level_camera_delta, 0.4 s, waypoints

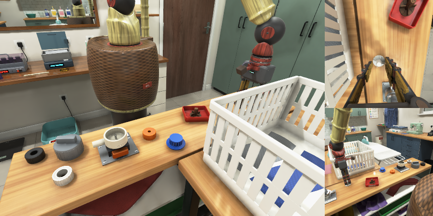R 331 347 576, 0 100 0, -47 0 88, 41. Camera 391, 1 52 85, 100 -1 0

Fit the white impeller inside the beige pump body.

R501500500500500500459
